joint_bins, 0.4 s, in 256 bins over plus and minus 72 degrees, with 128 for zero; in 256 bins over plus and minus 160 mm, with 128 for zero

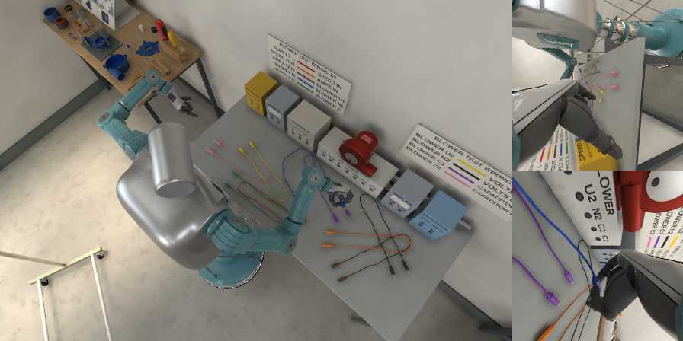R joints 27 21 -11 103 -27 -105 9, 471 -432 96, -30 -57 -77, 88 -47 0, 3, tips 18 34 106, 19 58 108, 6 45 62. L joints -15 69 24 96 122 -83 -133, 381 423 144, 58 -27 -77, 42 91 0, 72, tips 15 12 123, 15 -105 124, 6 -44 74. Torso joints 351. Base. Camera 25 -529 1358, 23 35 -91, 68 -72 -11

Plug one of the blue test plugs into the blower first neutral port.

117 130 125 147 137 135 119 0 128 128 128 128 128 128 128 128 128 128 128 128 128 128 128 128 191 128 128 128 128 128 128 128 128 128 128 129 128 128
